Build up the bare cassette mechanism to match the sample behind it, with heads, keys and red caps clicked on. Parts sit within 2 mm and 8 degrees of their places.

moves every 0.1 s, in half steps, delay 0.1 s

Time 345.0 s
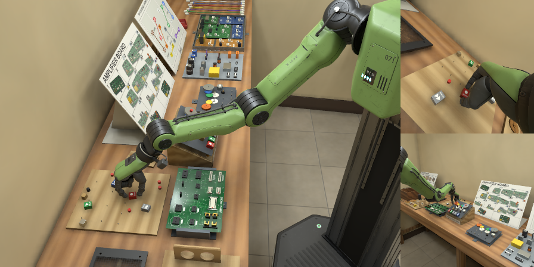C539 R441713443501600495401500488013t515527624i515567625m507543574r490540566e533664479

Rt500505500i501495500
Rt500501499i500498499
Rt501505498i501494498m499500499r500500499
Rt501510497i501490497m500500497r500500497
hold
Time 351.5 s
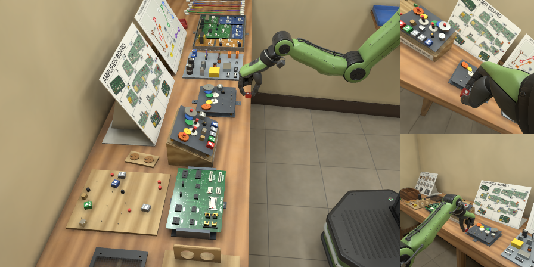C539 R539699551499600495401500517008t515531624i515563625m507545563r490542556e633676552

hold
R484498499
R463500497500498500500
R446506495
R438516495500496500500
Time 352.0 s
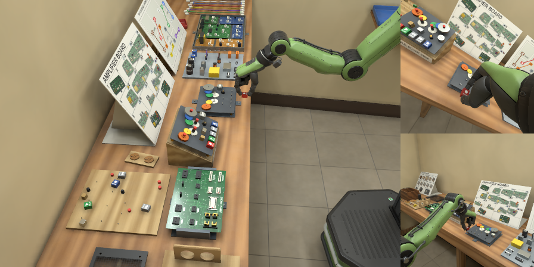C539 R534699551499600495401500516008t515531624i515563625m507545563r490542556e630674552

R445528497
R457536496
R475536498500498500500
R487526498
R494514501
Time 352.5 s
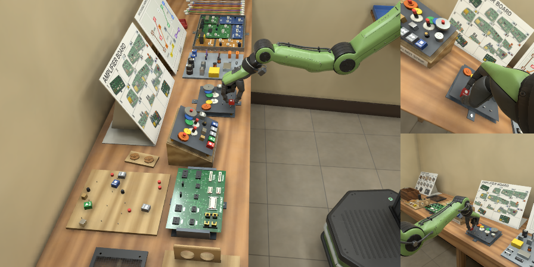C539 R523707550500600495401501514008t515531624i515563625m507545563r490542556e620666551

hold
R500500500
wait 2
R502502501
R501504503
R501508503
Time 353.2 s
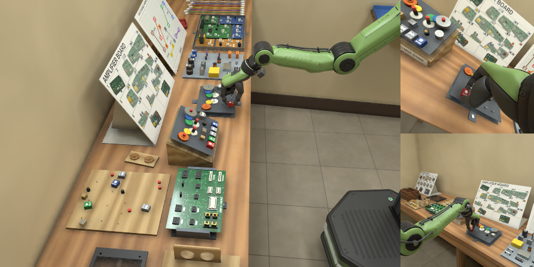C539 R523708550500600495401500514008t515531624i515563625m507545563r490542556e620666551

R500508500
R500506500
R500504500
hold
hold
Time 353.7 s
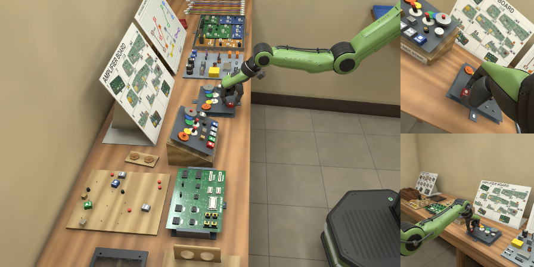C539 R523710550500600495401500514008t515531624i515563625m507545563r490542556e620666551

hold
R500502500t500504499i501495499
R500504500t500499500i500499500
Rt500498500i500501500
R501498498t500498500i500502500
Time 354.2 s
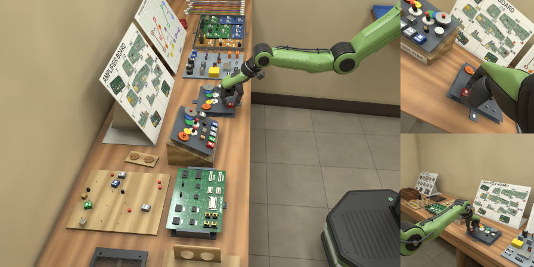C539 R523710550499600495401500514010t515529624i515564626m507545563r490542556e620666551

R501492498
R501488498
R500484500i500501500m500499502r500499502
R499482502t500504500i500495500m499499511r500498510
R499488502t500505500r500498510
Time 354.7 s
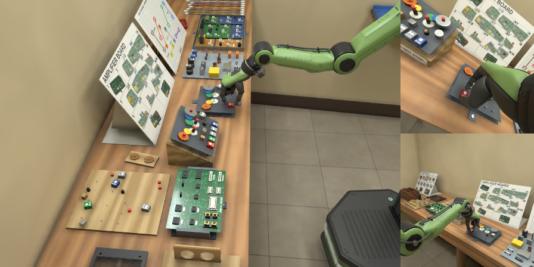C539 R523707550499600495401500514012t515528624i515566626m507544564r490542557e620666551

R500494500i500494500
Rt500504500i501494500
Rt500504500i501494500
R498502499i501494500
Rt500504500i501494500
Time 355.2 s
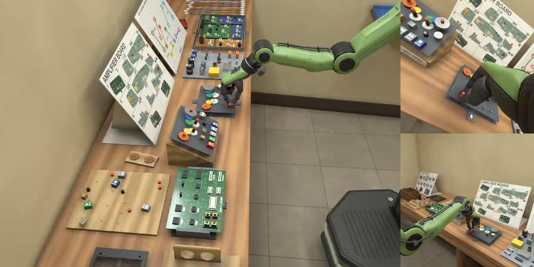C539 R523706550500600495401500514000t515535624i516557626m506543574r490540566e620665551

R497502501t500504500i501495499
R500504500t500504500i500496499
R500504500t500504500
R500506500t500505500
R500508500t500504499i501496499
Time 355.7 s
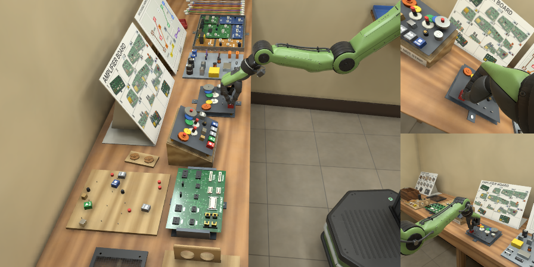C539 R522707550499600495401500514000t515540625i516552626m506543574r490540566e620665551

R502512501t501509497i502490497m500500498r500500498
R503516499t501514494i503484494m501500497r500500497
R504518501t501515494i502484493
R504522501m500500497r500500497
R504524501m500500497r500500497
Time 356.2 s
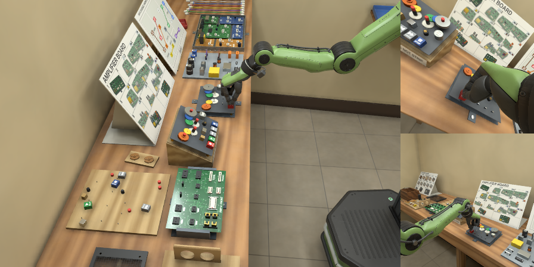C539 R522708550498600495401499514000t514542624i517551625m507544571r490540563e620665551

Rm500500497
R505526503m500500497r500500497
Rm500500497
Rm500500497r500501497
Rm500500497
Rr500501498
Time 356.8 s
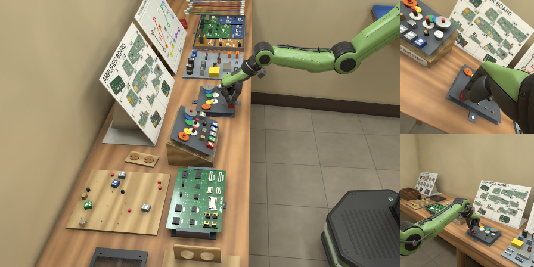C539 R522708550498600495401499514000t514542624i517551625m506544566r490540558e620666551

Rm500501498r500501499
R503520502
R503514502499500497500m500501499r500501499
R501506503r499501499
R501500503
R501492503
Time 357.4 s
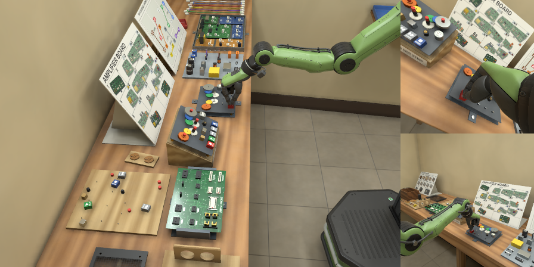C539 R522708550499600495401499514000t514542624i517551625m506545563r490543556e620666551

R501482503t503513495i503485494
R504468501t502507497i501492497m500499502r501499502
R508454498500500500500t501494500i498505500m500499506r501499505
R517438499t500486500i494516500m500497509r500500507
R522424500503496499500t500486501m500499508r500500507
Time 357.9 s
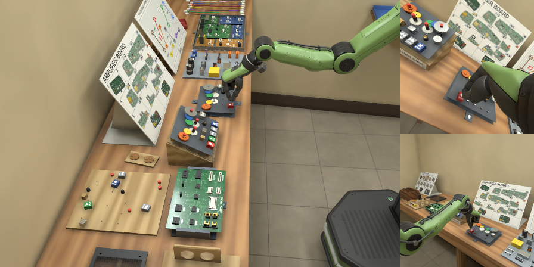C539 R523702550499600495401500514000t515540624i518551625m506544565r490542558e620666551

R528424497510486499500m500500503r500499505
R529432495517476499500m500500502r500498504
R529450493520470499500m500501502
R524462492521468497500i500501500
R522474493522468500500
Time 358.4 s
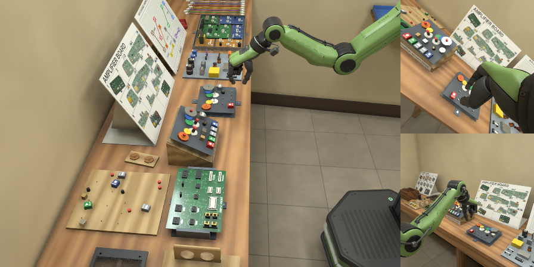C539 R531684550499600507400499497013t515527625i515566626m507543573r490540566e621667550

R521480494521468502500
R523486494521470504500
R523486494521470504500
R523490494521470504500
R523490494522470507500
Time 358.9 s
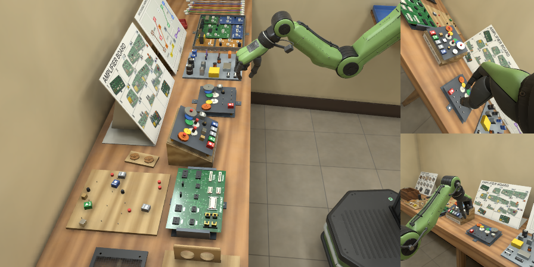C539 R536679549493597523404499473014t515526625i515567626m507544574r490540566e624669549

R526494493522470510500
R529496493522472510500
R530498494521472512500
R532500495523474513500
R534502496522476514500
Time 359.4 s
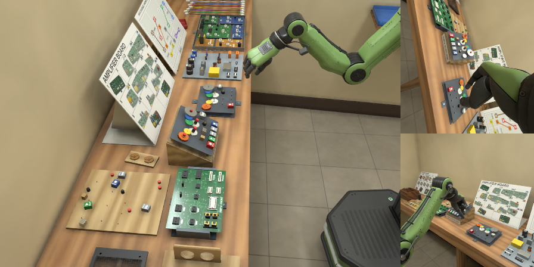C539 R543677548474588539416499446014t515526625i515567626m507544574r490540566e633676546

R537504495520478513500
R543506497514484512500
R544506498509490508500
R529504500
R512502501
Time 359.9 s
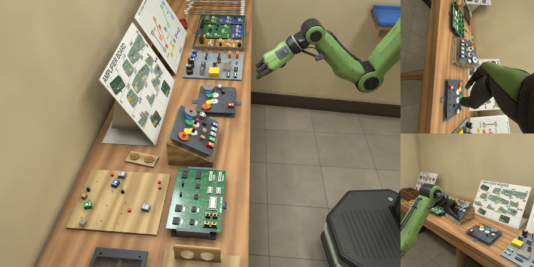C539 R551678547460580546424499435014t515526625i515567626m507544574r490540566e644682545

hold
hold
B501500501
B506500507
B517500518
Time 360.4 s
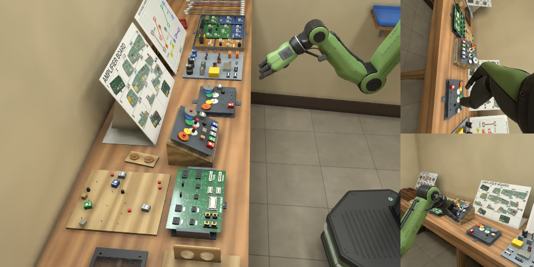C539 R553678547460579546424499434014t515526625i515567626m507544574r490540566e644683544

R497502498 B530501533
R491504496 B543502547
B552503558
B560503565
B565504570
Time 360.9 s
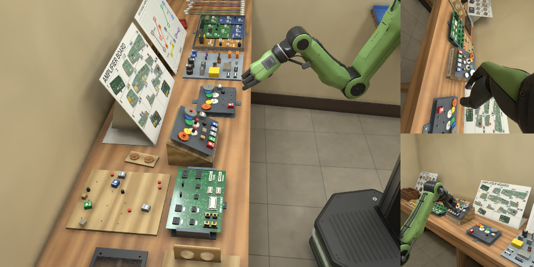C539 R528678523453579539435499424014t515526625i515567626m507544574r490540566e616683532

R500500497 B568505574
B568505575
B566504570
B560504564
B553503558
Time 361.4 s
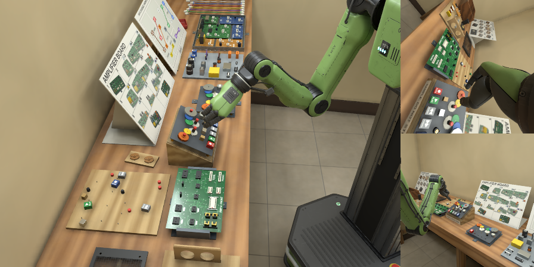C539 R495678474445580526457500410014t515526625i515567626m507544574r490540566e578683505

B543502547
R504498503 B532502533
B520501522
hold
R504496505500500500500
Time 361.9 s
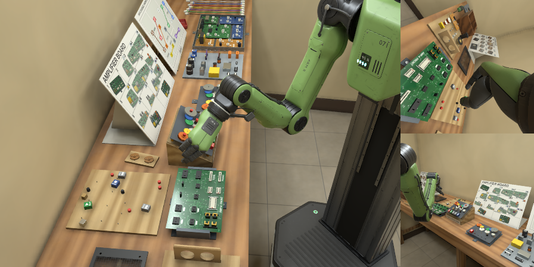C539 R483678445442580518469500405014t515526625i515567626m507544574r490540566e564683491

hold
hold
hold
hold
hold
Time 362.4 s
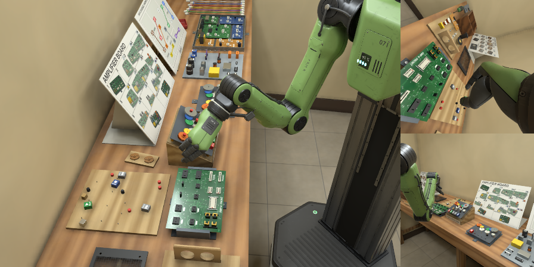C539 R484678446442580519469500405014t515526625i515567626m507544574r490540566e564683491

hold
hold
hold
R482498491
R465496481
